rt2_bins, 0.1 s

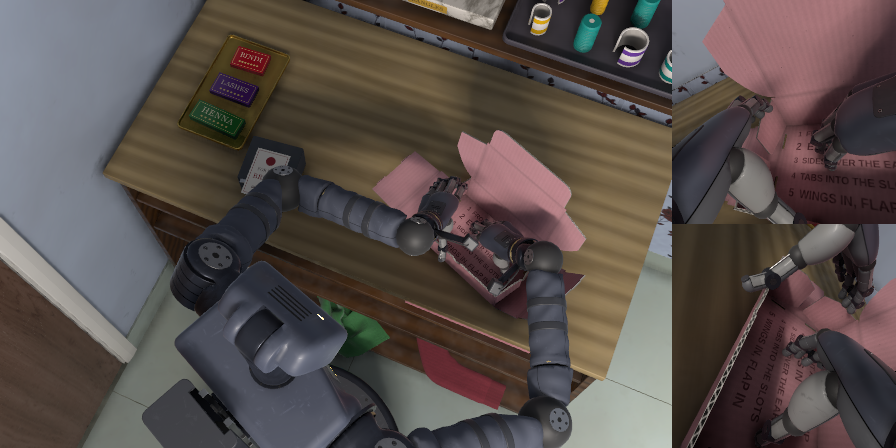R 569 -32 15, 2 2 -100, 9 100 2, 96, tips 14 -9 124, 21 99 126, 3 107 124, -12 101 122, -28 100 105. L 550 64 64, 19 -15 -97, -86 -50 -9, 96, tips 16 37 106, 21 -129 107, 4 -131 108, -12 -131 104, -31 -124 85. Base. Camera -53 -334 1749, 23 31 -92, 74 -67 -4

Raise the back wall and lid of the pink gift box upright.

0 128 128 138 128 128 128 48 128 124 127 128 131 127 128 129 127 128 128 128 128 129 128 128 128 128 128 128 128 0 128 128 128 128 128 128 128 128 128 128 128 128 128 128 128 128 128 128
